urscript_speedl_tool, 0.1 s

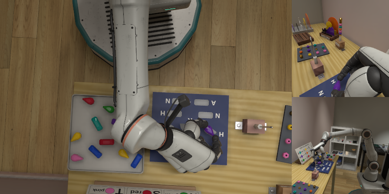R 175 937 -35, 42 85 32, 60 0 -80, 16, tips 21 41 176, 22 92 178, 9 64 89, -15 61 80, -31 59 72. Base. Camera 1011, 0 100 7, 100 0 0

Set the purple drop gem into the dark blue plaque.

speedl(in_tool([0.012, 0.015, 0.017, 0.41, -0.05, -0.64]), a=5)
rq_move(255)
set_thumb([0.000, 0.000, 0.000])
set_index([0.000, 0.000, 0.000])
set_middle([0.000, 0.000, 0.000])
set_ring([0.000, 0.000, 0.000])
set_little([0.000, 0.000, 0.000])
set_base([0.000, 0.000, 0.00])
